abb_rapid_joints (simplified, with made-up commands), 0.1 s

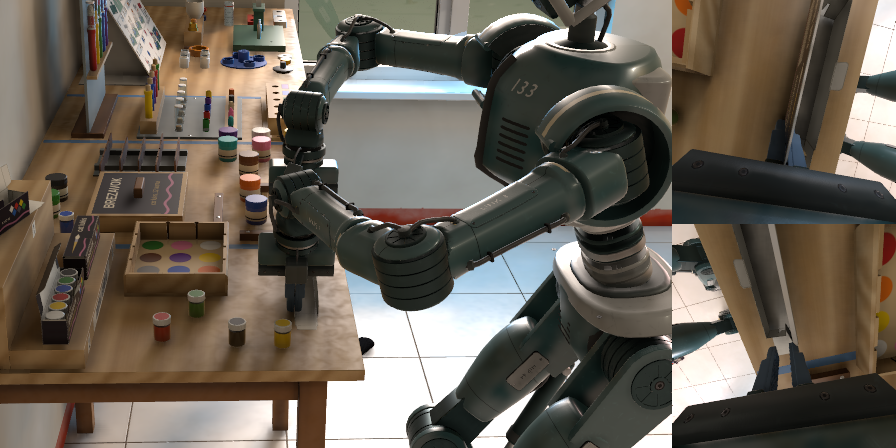R joints 88 42 -98 112 85 -81 -18, 413 -145 58, 0 1 -100, 100 -2 0, 16. L joints 73 29 -87 100 80 -72 -23, 433 26 17, -1 -28 -96, -100 4 0, 0. Torso joints 344. Base. Camera 535 1478 780, -10 -91 -40, -99 9 4
T_ROB_R: MoveAbsJ [88.1,41.6,-97.8,111.8,85.2,-81.5,-17.9], v10, fine, tool0;
T_ROB_R: g_MoveTo 16.0;
T_ROB_L: MoveAbsJ [72.6,28.7,-86.9,99.6,80.1,-72.3,-22.6], v10, fine, tool0;
T_ROB_L: g_MoveTo 0.3;
Set_torso [344.2];
Set_base [0.0,0.0,0.0];

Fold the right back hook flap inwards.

T_ROB_R: MoveAbsJ [87.2,40.8,-97.9,108.7,84.9,-80.9,-20.2], v150, fine, tool0;
T_ROB_L: MoveAbsJ [72.6,28.8,-86.9,99.6,80.1,-72.3,-22.8], v10, fine, tool0;
T_ROB_L: g_MoveTo 0.0;
